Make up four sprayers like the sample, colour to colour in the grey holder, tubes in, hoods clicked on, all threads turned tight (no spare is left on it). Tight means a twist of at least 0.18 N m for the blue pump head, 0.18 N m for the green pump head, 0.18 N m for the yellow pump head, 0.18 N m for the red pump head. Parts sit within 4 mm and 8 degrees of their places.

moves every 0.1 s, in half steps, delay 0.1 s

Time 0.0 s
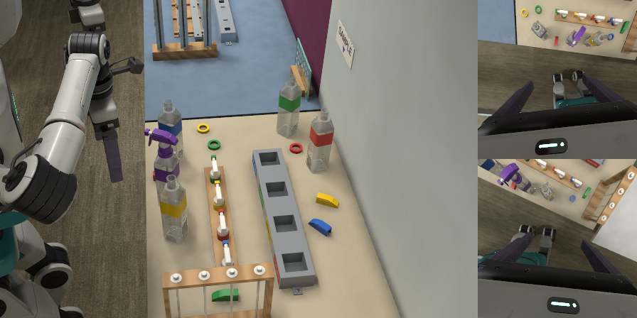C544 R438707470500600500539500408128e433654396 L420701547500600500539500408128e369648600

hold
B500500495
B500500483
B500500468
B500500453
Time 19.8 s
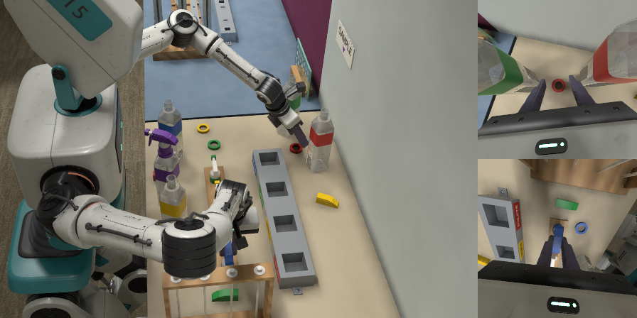C544 R502789472497598520401500486020e487687395 L557799594542588524550500413060e466707604

R500508500e502520494
R501510498500500500500e503520495
R500510500
R500510500
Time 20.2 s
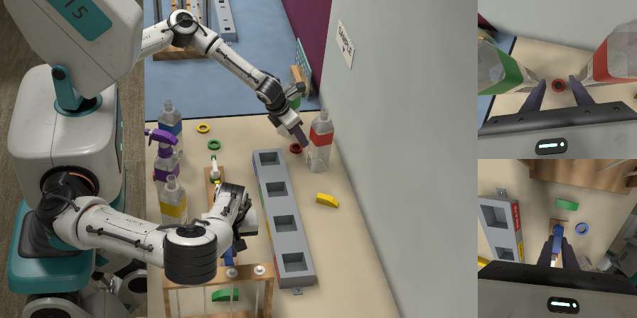C544 R502791472497598520401500487020e487690394 L557799594542588524550500413060e466707604

R500512500
R500512500
R500510500
R499510502
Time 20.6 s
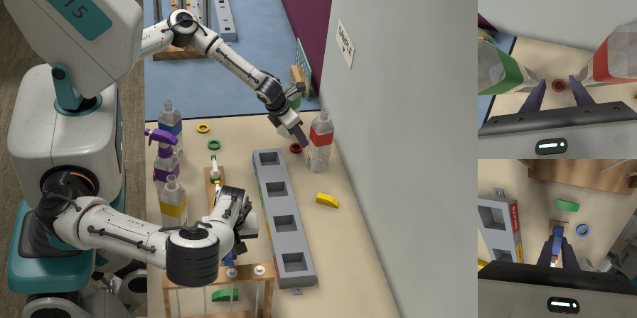C544 R502793472497598520401500487020e488691394 L557799594542588524550500413060e466707604

R501512503
R501512503e504518500
R499510502e502522494
R500510500e500516496
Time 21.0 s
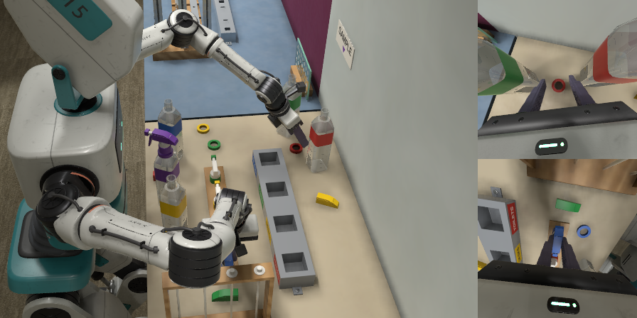C544 R502796473497598520401500487020e489694395 L557799594542588524550500413060e466707604

R500510500e501512498
R500512500
R500516500
R500520500
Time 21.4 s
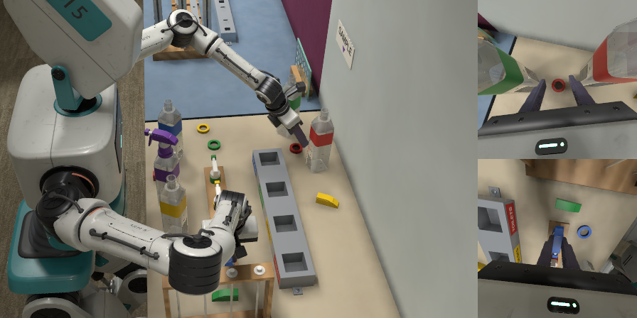C544 R502797473497598520401500487020e489696394 L557799594542588524550500413060e466707604

R500524500
R500526500
R500528500
R500532500e507524504
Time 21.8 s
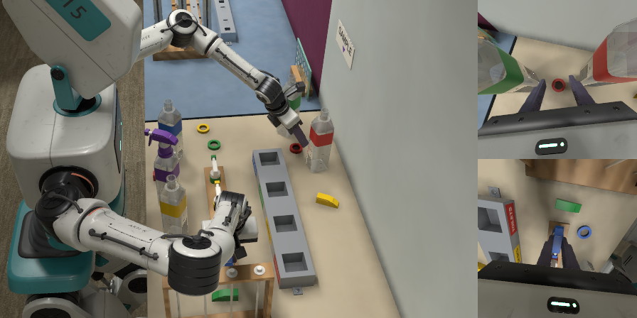C544 R502797473498598520401500487020e489696394 L557798594542587524550500413060e466707604

R500528500e504526498
R503502499e500496500
R500502500
hold
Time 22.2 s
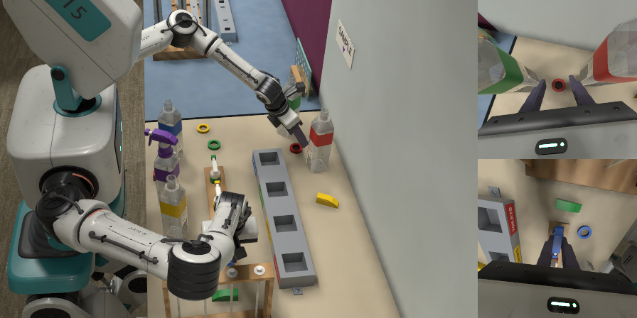C544 R502797472497598520401500487020e489697393 L557799594542588524550500413060e466707604

hold
hold
L500502500
R500500500500500500500
hold
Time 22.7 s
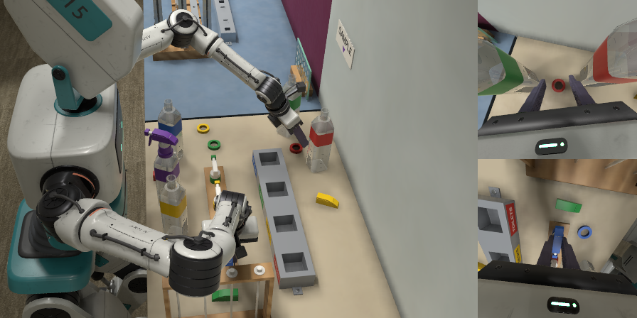C544 R502797473498598520401500487020e489697394 L557799594542588524550500413060e466707604

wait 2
R500500500500500500516 L500522500
L498540499
L498542499
L500532500
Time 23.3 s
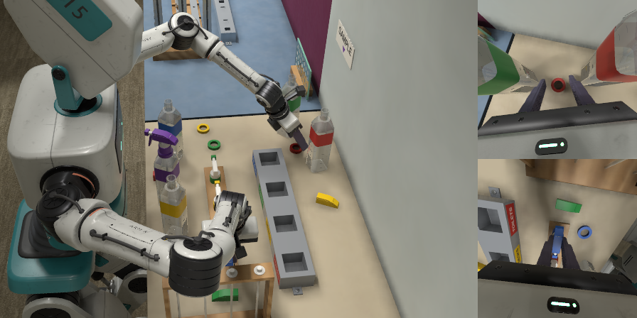C544 R502797473498598520401500487020e489697394 L557803594542588524550500413060e467709603

L500520500
hold
hold
L500500500500500500471
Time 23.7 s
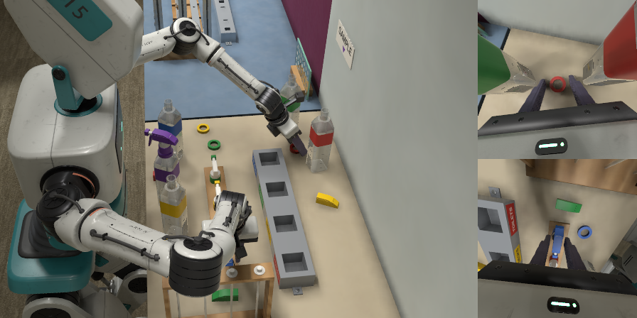C544 R502797473498598520401500487036e489697394 L557808594542588524550500413060e468712602

hold
hold
hold
hold
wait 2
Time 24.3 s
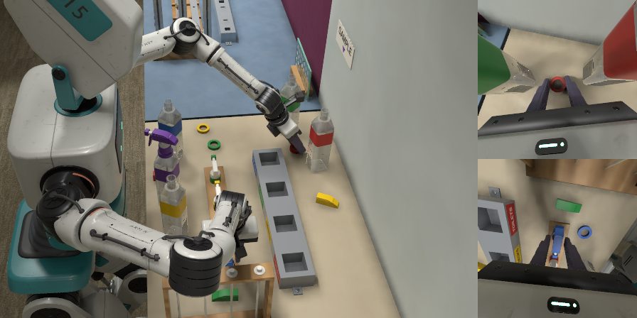C544 R502797473498598520401500487036e489697394 L557808594542588524550500413040e468712602

hold
R498476499 L500474500
R494452501500498500540 L500446500
R485436509500490500500 L501416498e488450511
R474432522500480500500 L501400498
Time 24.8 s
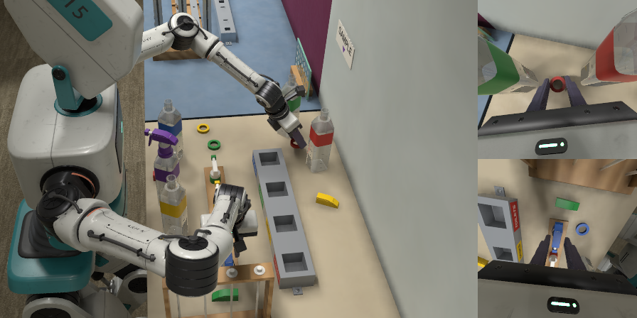C544 R501790473497598520401500485036e488695393 L557800594542588524550500413040e467709604

R455430538502464501500 L502390497
R436428552502450501500 L503388495499502502500
R428430558502442501500 L505388492e488450500
R427432560501442503500 L509388489500504500500e493450493
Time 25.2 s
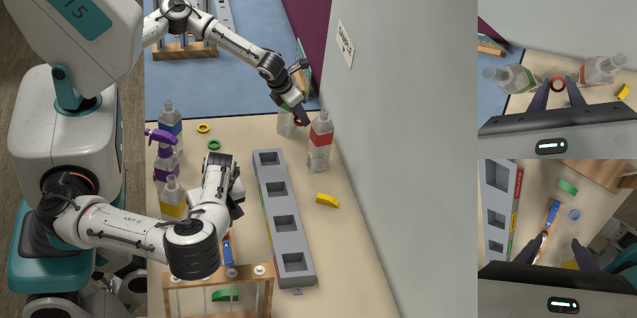C544 R490774482492598519410501456076e488688396 L557775592542588523549500413040e463698606

R426432557502442504500e515466562 L515388481502506501500e498456485
R426434557502442504500 L520394472502508501500e509460475
R430436555502444504500 L529418462500510500500e516470467
R437442550502448504500 L538446451501514498500
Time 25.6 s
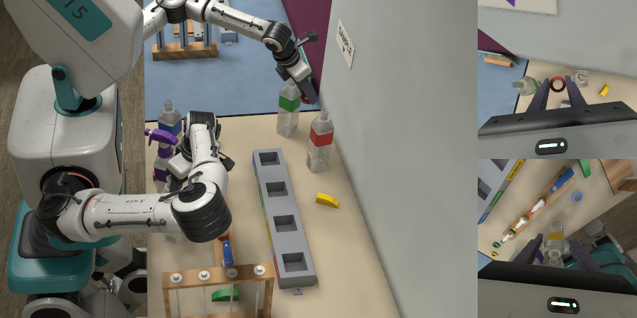C544 R473759495482597514438500421076e491680410 L561751587543588521544500410040e463688603

R451454540501460503500 L546474442501518498500
R467470526501472503500 L545496441500518500500
R484486514 L531516458501512498500
R495496504502498501500 L517526480499506497500
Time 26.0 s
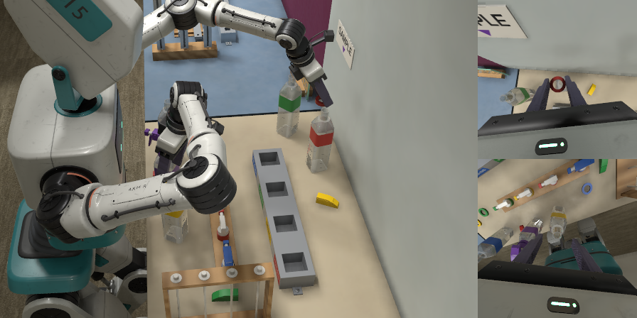C544 R463750503477597509463500407076e493677424 L571748575545588516533501405040e471687592

L507518493
hold
hold
hold
L499500502503500495500
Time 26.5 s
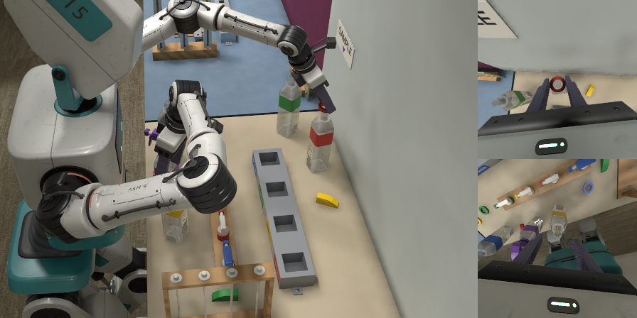C544 R463750503477597509462500407076e493677423 L572750574546587515531500405040e471689592

L497500501505500484500
L496498500508500477500e475484529
L496498500510500473500
L496498500509500475500
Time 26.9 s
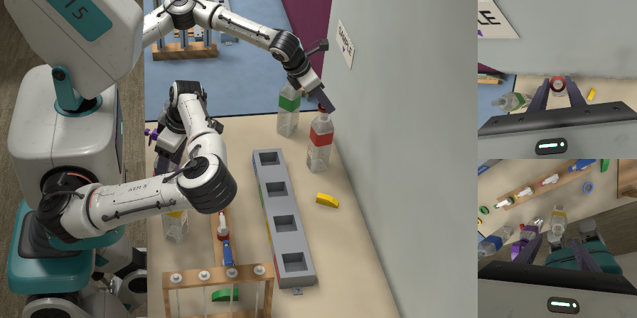C544 R463750503477597509462500407076e493677423 L571750574555581518531500405040e468687596

L496500500507500478500
L496502500506500480500
L498504496504502486500
L498506499
